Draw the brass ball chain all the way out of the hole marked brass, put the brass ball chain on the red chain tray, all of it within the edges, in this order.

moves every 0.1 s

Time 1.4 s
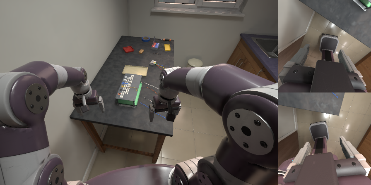C548 R528626330500600501599500517094e543535271 L443637343500600500599500516094e448542285

R500499499 L500499499
B500499501
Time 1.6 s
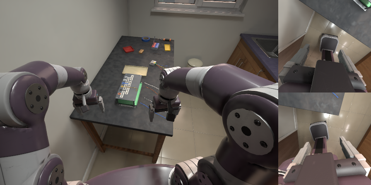C548 R528626330500600501599500517094e543535271 L443637343500600500599500516094e448542285

B500496504
B500492507
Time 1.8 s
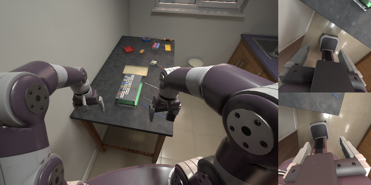C548 R528626330500600501599500517094e544535271 L443637343500600500599500516094e448542285

B499487511
B499483515
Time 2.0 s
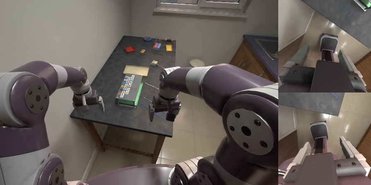C548 R528626330500600501599500517094e543535271 L443638343500600500599500516094e448542285

B499479519
B500475523
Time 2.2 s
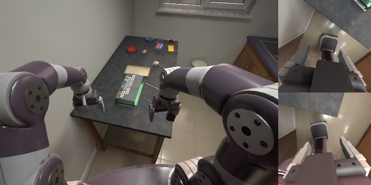C548 R528626330500600501599500517094e542535271 L443637343500600500599500516094e447542286

B500471527
B499468530
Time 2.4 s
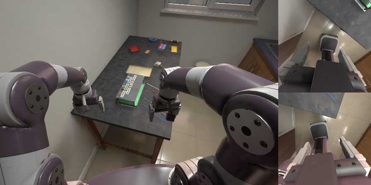C548 R528626330500600501599500517094e542535271 L443637343500600500599500516094e447542286

B499464534
B499460537
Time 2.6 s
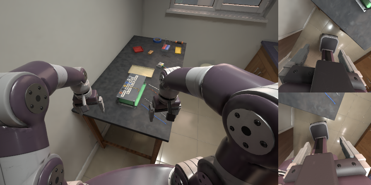C548 R528626330500600501599500517094e542535271 L443637343500600500599500516094e447542286

B499456540
B500453543
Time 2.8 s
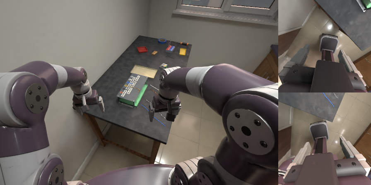C548 R528626330500600501599500517094e542535271 L443637343500600500599500516094e447542286

B500449546
B500446549
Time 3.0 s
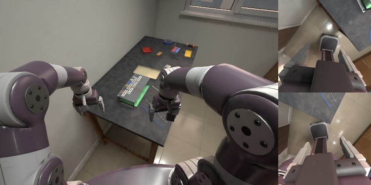C548 R528626330500600501599500517094e541535270 L443637343500600500599500516094e446542286

B500443552
B500441555
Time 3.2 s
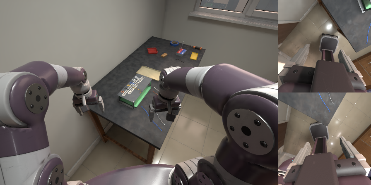C548 R528626330500600501599500517094e541535270 L443637343500600500599500516094e446542286

B500438557
B500436559
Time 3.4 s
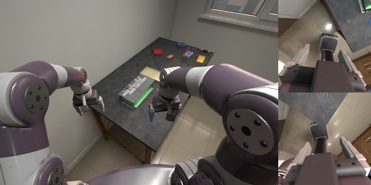C548 R528626330500600501599500517094e541535270 L443637343500600500599500516094e446542286

B500434561
B500432563
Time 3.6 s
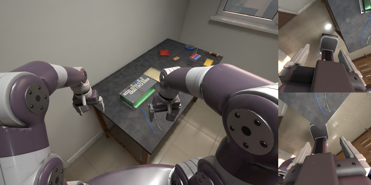C548 R528626330500600501599500517094e543535272 L443637343500600500599500516094e448542285

B501429565
B501427567
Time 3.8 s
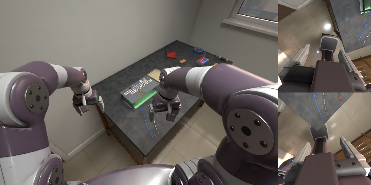C548 R528626330500600501599500517094e540535270 L443637343500600500599500516094e445542287

B501426568
B501426569
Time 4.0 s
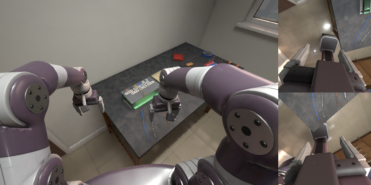C548 R528626330500600501599500517094e540535270 L443637343500600500599500516094e445542286

B501425569
B501424570
